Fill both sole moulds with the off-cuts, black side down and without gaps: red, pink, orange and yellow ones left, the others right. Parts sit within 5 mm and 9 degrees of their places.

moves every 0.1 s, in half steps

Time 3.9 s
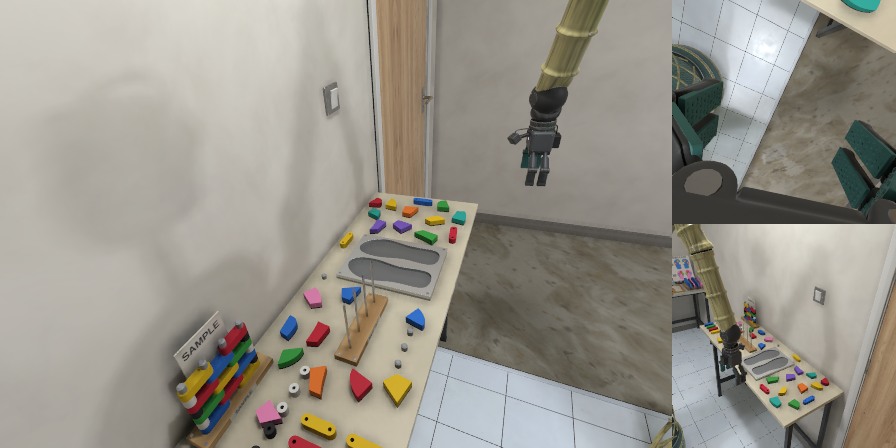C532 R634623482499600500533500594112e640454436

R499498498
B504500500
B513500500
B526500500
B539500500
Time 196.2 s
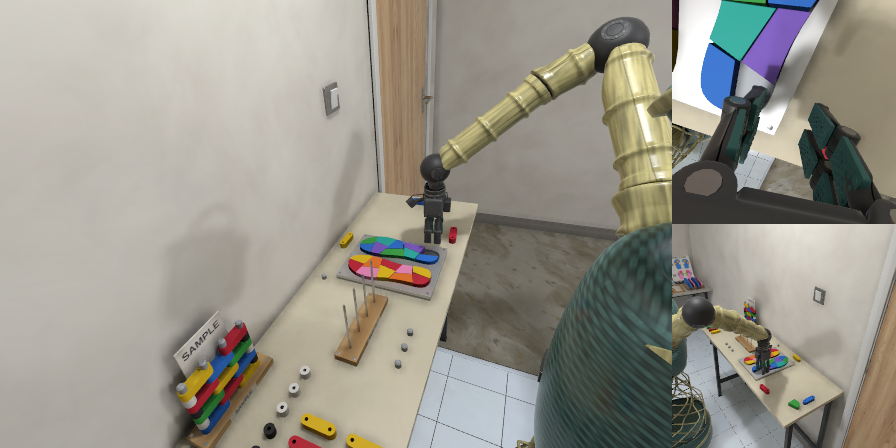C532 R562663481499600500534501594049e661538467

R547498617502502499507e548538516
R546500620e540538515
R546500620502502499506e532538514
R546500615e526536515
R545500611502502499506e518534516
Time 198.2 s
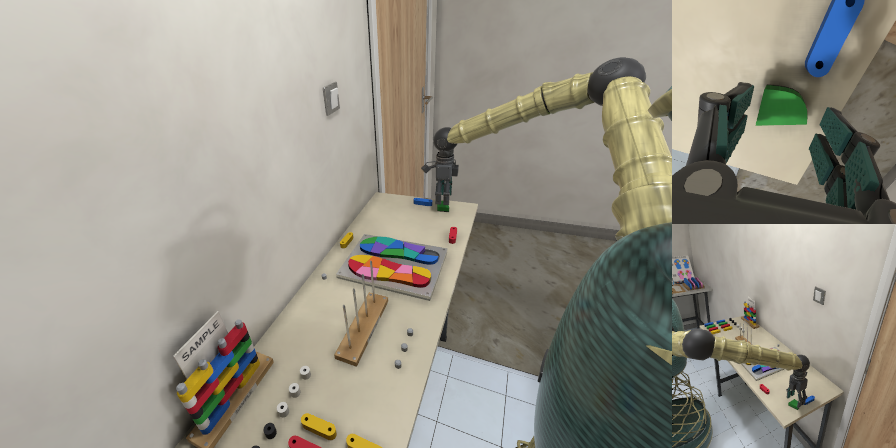C532 R587668546500600500538500593069e673561478

R497526499
R499518498
R499510498500498500478
hold
hold
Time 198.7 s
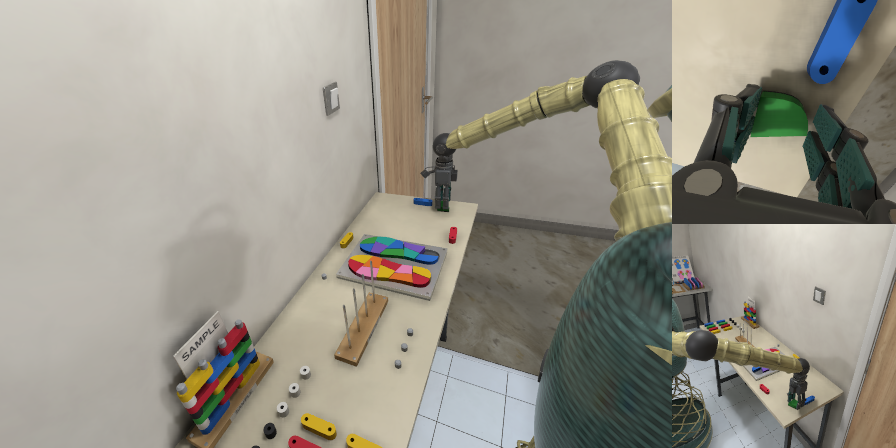C532 R587672546500600500537500593054e671562479

hold
R500498500
R500476500e511496495
R498452496500504500500e515486489
R492444477502514499500e509470481
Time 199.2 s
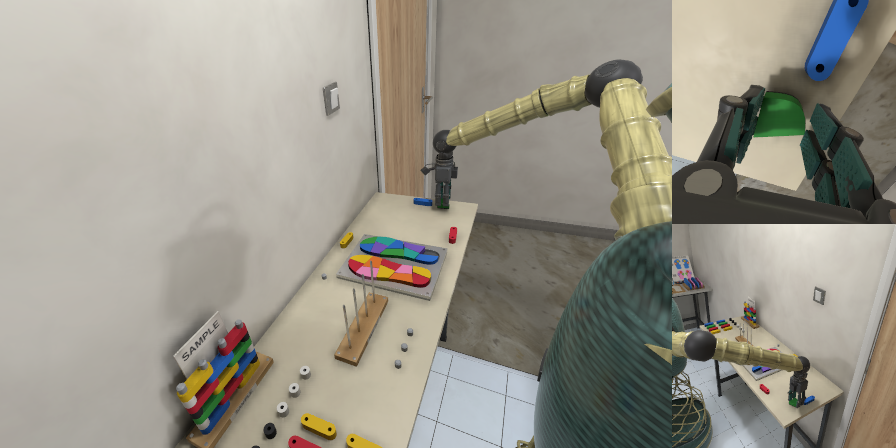C532 R587668546500600500538501593049e673561478

R483452457502528499500
R474464435502542499500
R468474418500552500500e483444472
R465484411500558500500e477444473
R465490411499560498500e471444474
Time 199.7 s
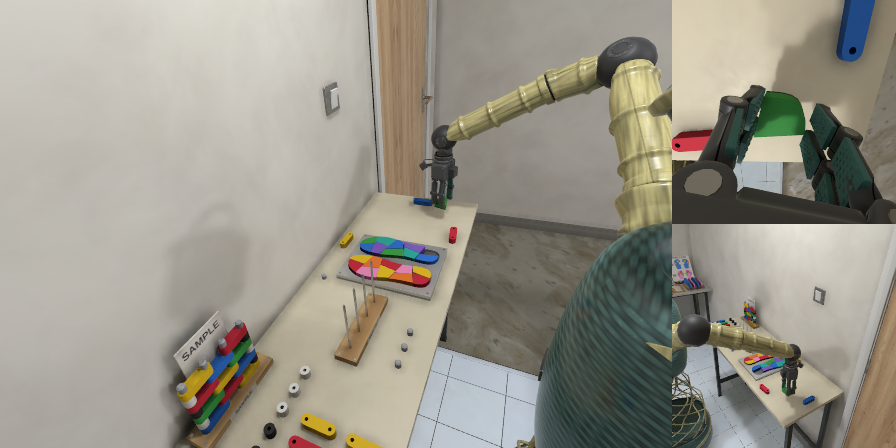C532 R580660529500600501571500571049e670546471

R466494412499560498500e463444470
R469498415500560500500e458444468
R470500417500558500500e453442464
R468498413498558501500
R466498412500558500500
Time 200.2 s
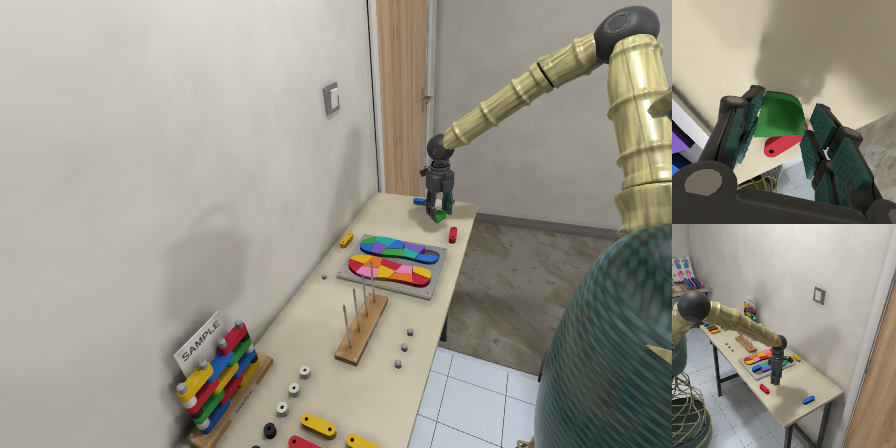C532 R573659508500600500596499528049e657530461

R466496412500560500500e434440455
R467500414500558500500e433446453
R468502418501556502500e433450451
R471502423501552502500
R474502431498546501500
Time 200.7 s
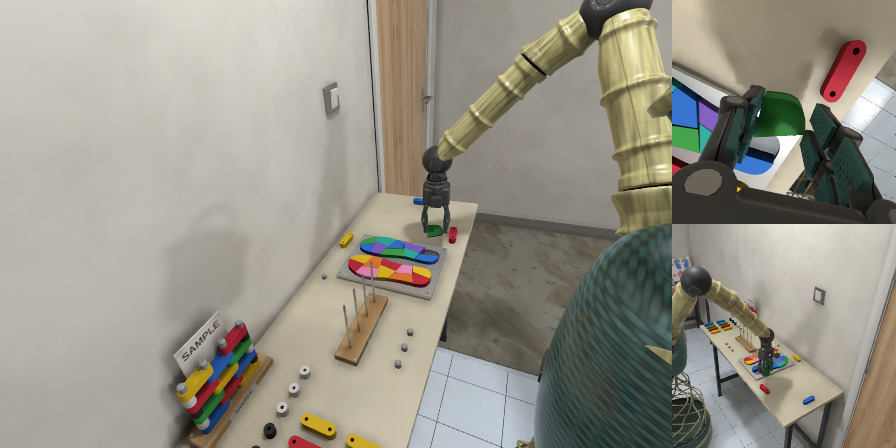C532 R564660483500600501595500470049e638515447

R476504441498540501500
R480506450498534501500
R483506457500528500500e460484474
R486506464500524500500e467490480
R491510475500516500500
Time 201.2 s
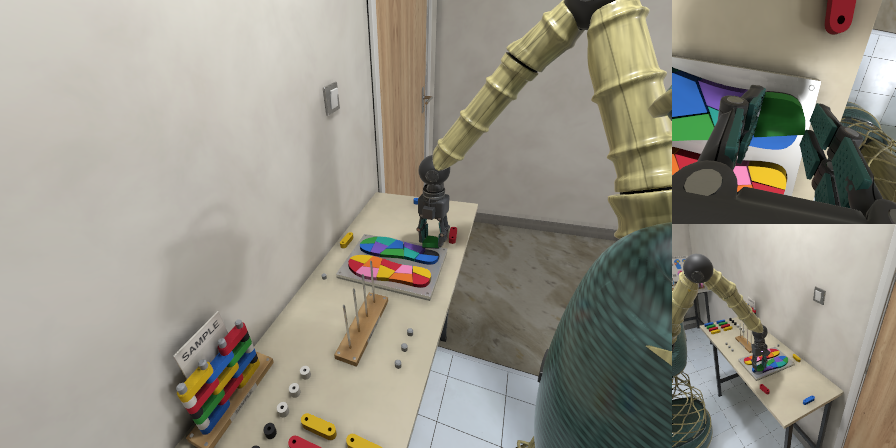C532 R559661470501600500582500442049e624509438

R494510485499510503500
R497506493
R498502496500502500500
hold
hold
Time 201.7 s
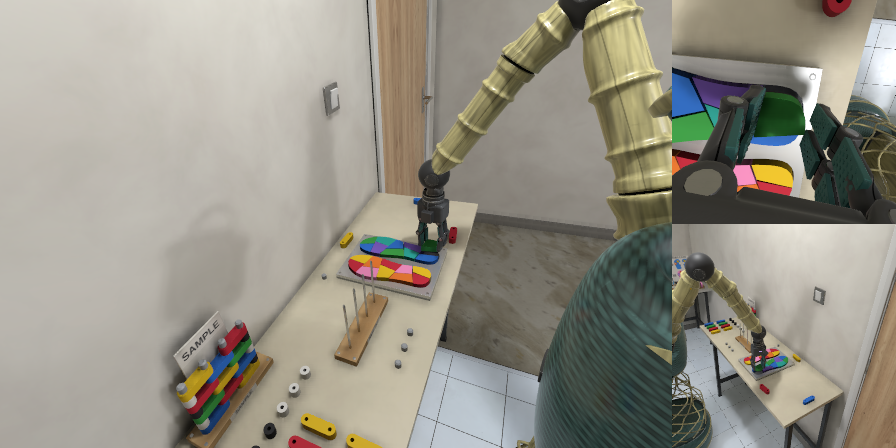C532 R558663468500600500578500438049e621508437

R500510500
R501520502500498500500
R496522500
R493516499
R497512497
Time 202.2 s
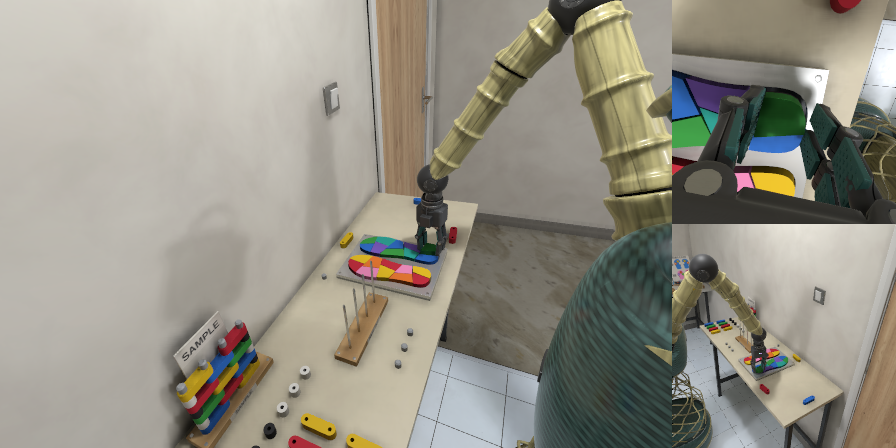C532 R557667468500600500579500439049e617510438

R499510498
R500510500
R501508502
hold
R500500500500500500512
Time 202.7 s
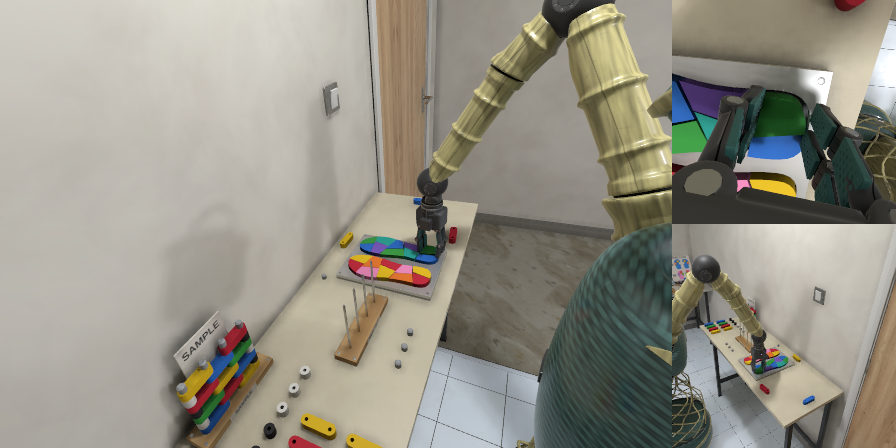C532 R557669468500600500579500439049e615511439

R499498498
hold
hold
R500494500
R500470500
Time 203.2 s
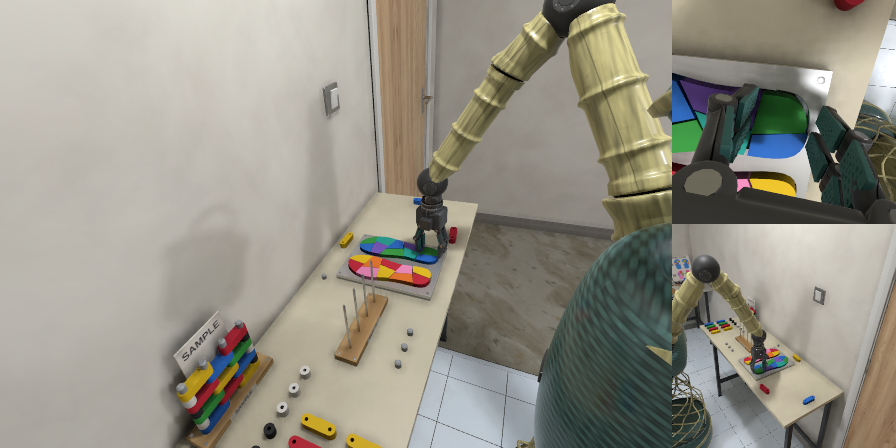C532 R557669468500600500579500439061e616511439

R499438498e552478479
R494402496e572468466
R484380494500500500540e573464452
R467376490498500501540e555468452
R450386487498500501540e529474457
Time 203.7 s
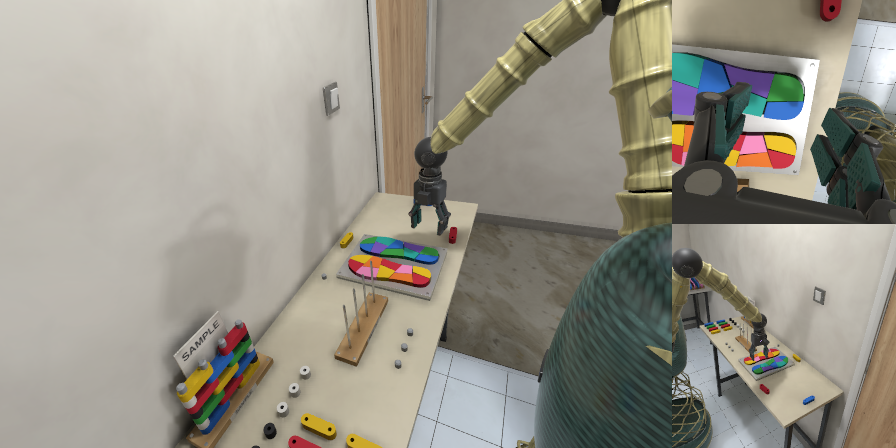C532 R554643467499600500579501439083e631503429

R428416481499500498529e487484471
R413450477499500498500e454494485
R411480476e438502494
R418498477e436506500
R432506480e444508501
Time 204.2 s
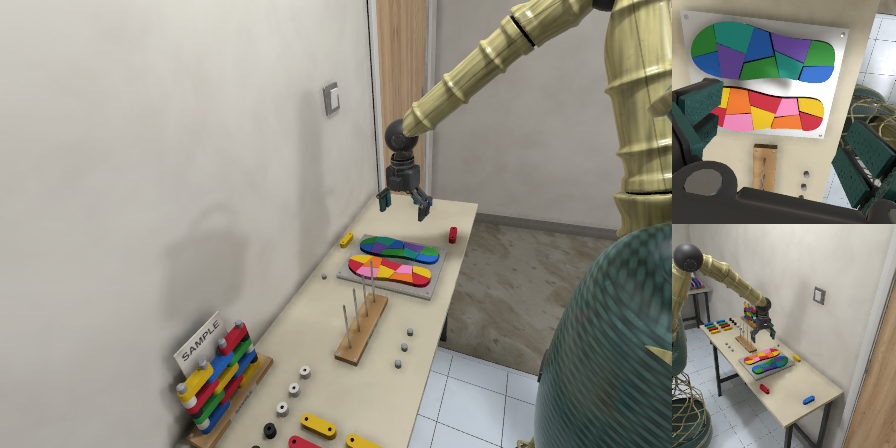C532 R533631461501600500579500439112e621501424

R447508484e455508502
R463510490
R475512493
hold
hold
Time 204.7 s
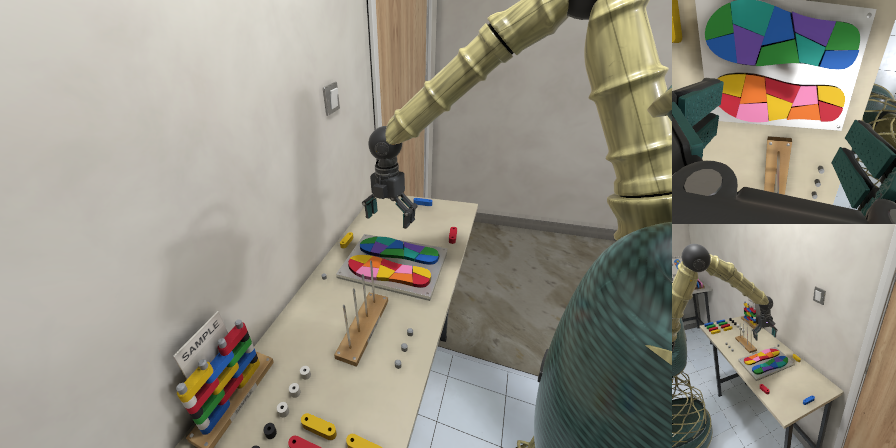C532 R524633459500600500579500439112e612503424

R500500500
hold
hold
hold
hold
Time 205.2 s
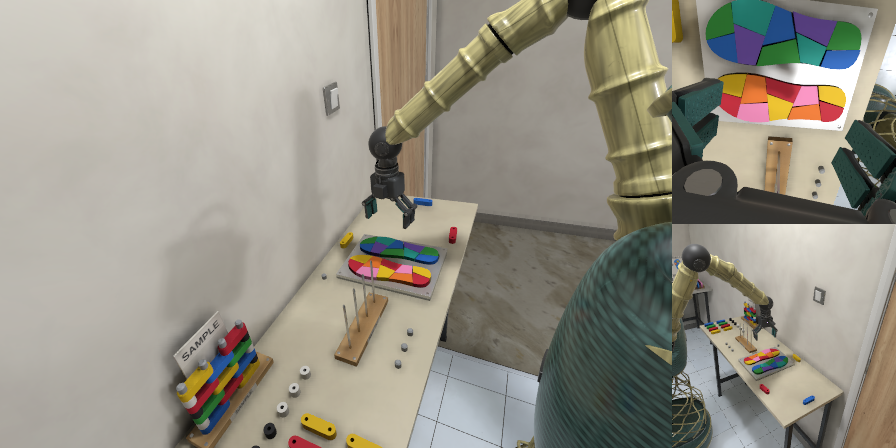C532 R524633459500600500579500439112e612503425

hold
hold
hold
hold
hold
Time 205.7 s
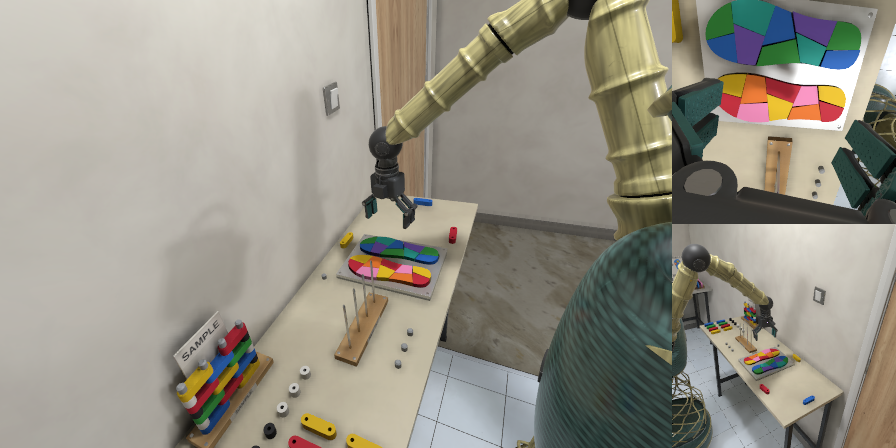C532 R524633459500600500579500439112e612503425

done
